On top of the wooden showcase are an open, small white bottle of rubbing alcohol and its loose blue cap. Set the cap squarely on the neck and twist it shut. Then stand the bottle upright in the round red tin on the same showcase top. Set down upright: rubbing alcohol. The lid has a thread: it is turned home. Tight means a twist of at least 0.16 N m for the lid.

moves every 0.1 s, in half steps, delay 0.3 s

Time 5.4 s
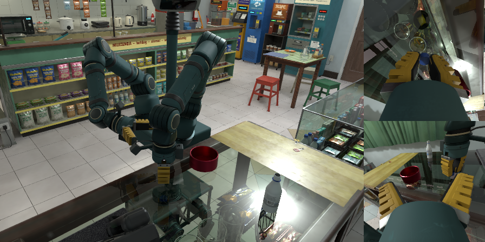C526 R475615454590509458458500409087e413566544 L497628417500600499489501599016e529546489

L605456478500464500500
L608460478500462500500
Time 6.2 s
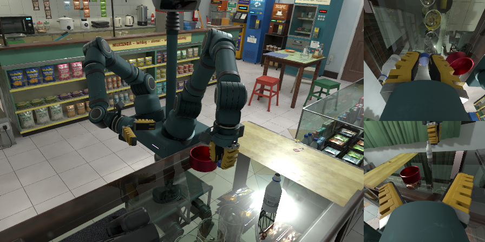C526 R475615454590509458458500409087e413566544 L540609408499600500438500578016e536547490

L596498480500468500500
L576506484500474500500
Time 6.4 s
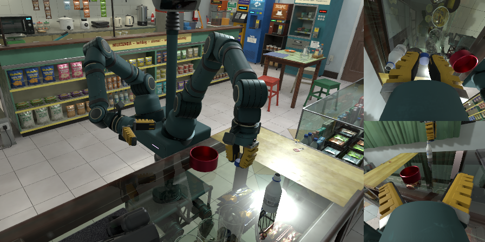C526 R475616454590509458458500409087e413566544 L552606406500600501428499569016e539549488

L552506489499484498500
L524504495499492498500
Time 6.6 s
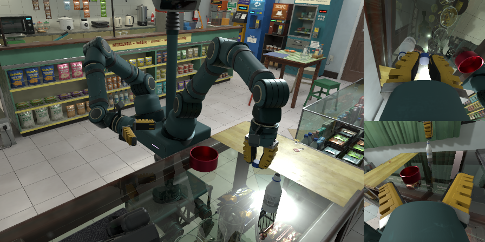C526 R475615454590509458458500409087e413566544 L563605403500600500420500559016e542553484

L509504498
L502508499
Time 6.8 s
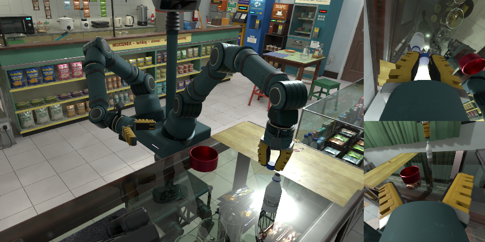C526 R475616454590509458458500409087e413566544 L571606402500600500415500552016e543556481

L500508500
L500506500
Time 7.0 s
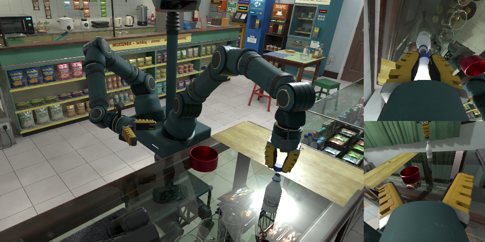C526 R475615454590509458458500409087e413566544 L573606401500600500414500550016e544556481

hold
hold
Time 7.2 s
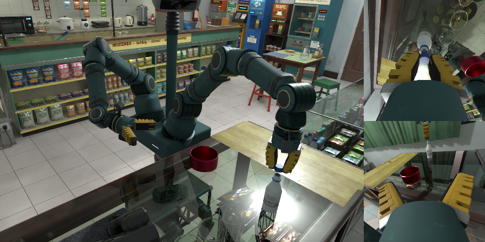C526 R475616454590509458458500409087e413566544 L573607401500600500414500550016e544557481

hold
L499500498
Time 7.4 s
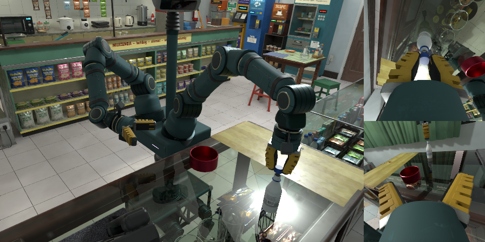C526 R475616454590509458458500409087e413566544 L573608401500600500414500550016e544557481

L498500494
L496502493
L498506494
L499508498
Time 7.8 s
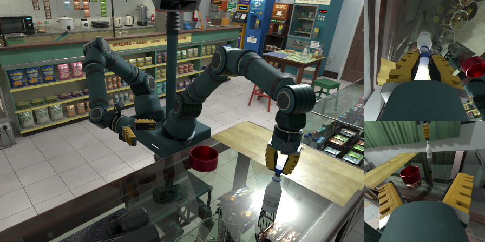C526 R475615454590509458458500409087e413566544 L573608401500600500414500550016e544557480

L500510500
L500510500
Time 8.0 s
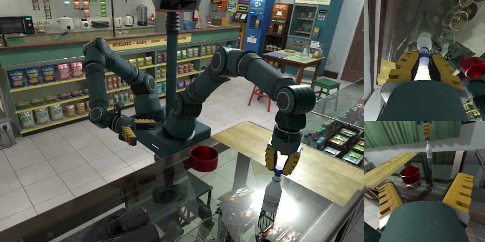C526 R475616454590509458458500409087e413566544 L572608400500600500414500550016e544557480

L500510500
L500508500
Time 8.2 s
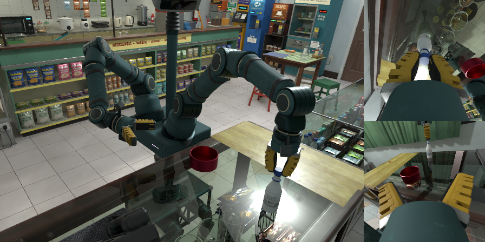C526 R475616454590509458458500409087e413566544 L572609400500600500414500550016e544557480

L500508500
L500508500
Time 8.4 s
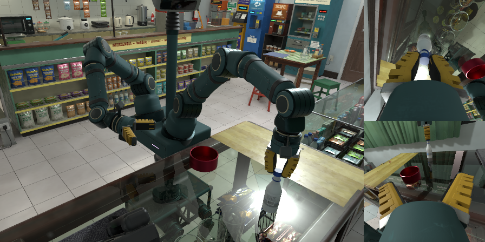C526 R475616454590509458458500409087e413566544 L572610400500600500414500550016e544557480

L500510500
L500508500
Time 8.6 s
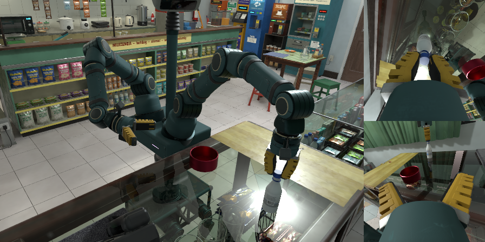C526 R475616454590509458458500409087e413566544 L572611400500600500414500550016e544558480

L500500500
hold
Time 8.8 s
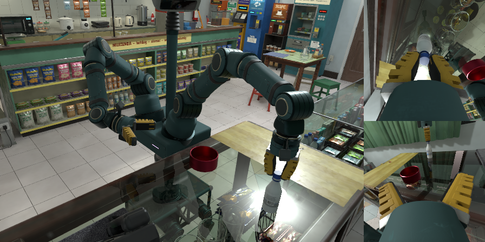C526 R475615454590509458458500409087e413566544 L572612400500600500414500550016e544558480

hold
hold
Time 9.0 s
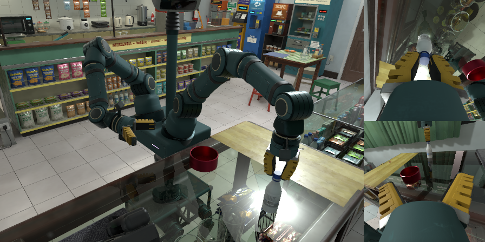C526 R475615454590508458458500409087e413566544 L572612400500600500414500550017e544557480

hold
hold
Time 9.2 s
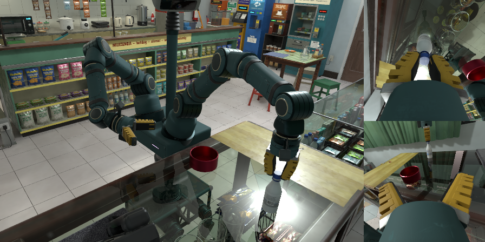C526 R475616454590509458458500409087e413566544 L572612400500600500414500550016e544558480

L502502499500502500500
L500506500500508500500
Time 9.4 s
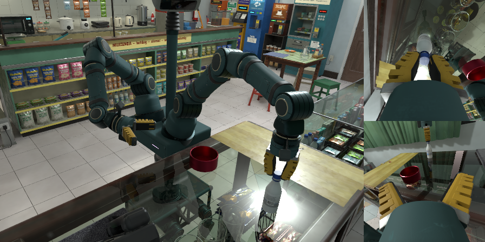C526 R475615454590509458458500409087e413566544 L572611400500600500414500550016e544558480

L500508500500522500500
L500508500500542500500
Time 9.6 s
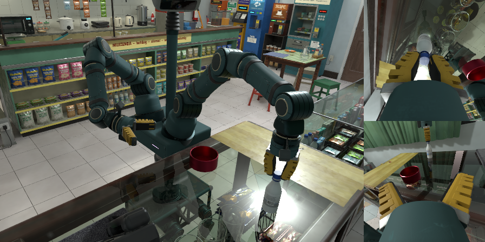C526 R475616454590509458458500409087e413566544 L572612400500600500414500550016e544558479

L502508499501560502500
L502508499501576502500
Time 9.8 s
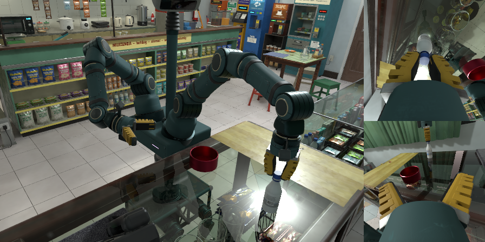C526 R475615454590509458458500409087e413566544 L572612400500600500416500554017e544558480

L502508499500586500500
L501508502500590500500
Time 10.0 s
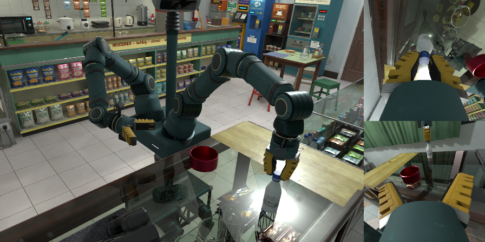C526 R475615454590508458458500409087e413566544 L572612400500600500426501567017e544558480

L501508502502592499500
L502508499502588499500
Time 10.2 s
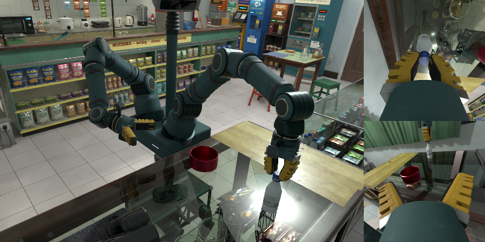C526 R475615454590509458458500409087e413566544 L572612400500600500448500585017e545558480

L502508499501590502500
L502510499501590502500
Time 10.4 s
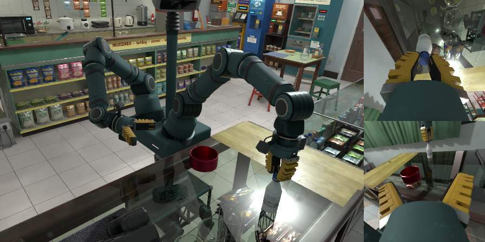C526 R475615454590508458458500409087e413566544 L572612400500600499478501598017e545558480

L502510499500590500500
L502508499502588499500
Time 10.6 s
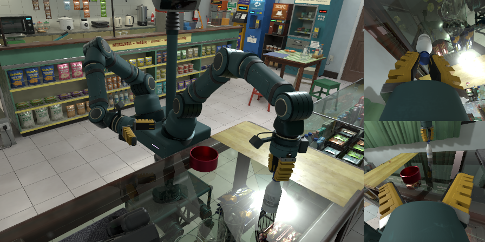C526 R475615454590508458458500409087e413566544 L572612400500600500510500600017e546558480

L502508499502590499500
L502510499501590502500
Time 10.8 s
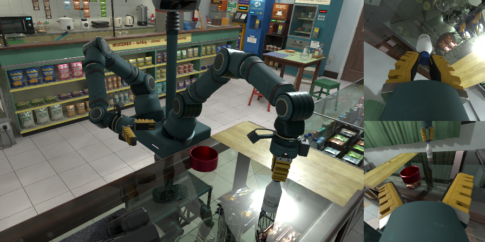C526 R475615454590508458458500409087e413566544 L572612400500600500540500591017e546558480

L501510502501590502500
L500510500500590500500
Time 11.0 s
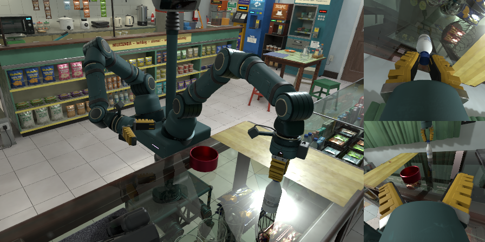C526 R475615454590508458458500409087e413566544 L572612400500600500567500574017e547558480

L502510499502590499500
L502510499503590500500
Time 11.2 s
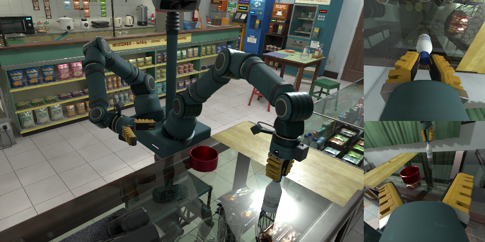C526 R475615455590508458458500409087e413566544 L572612400500600500587500549017e548559481

L502510499503590500500
L502510499500588500500
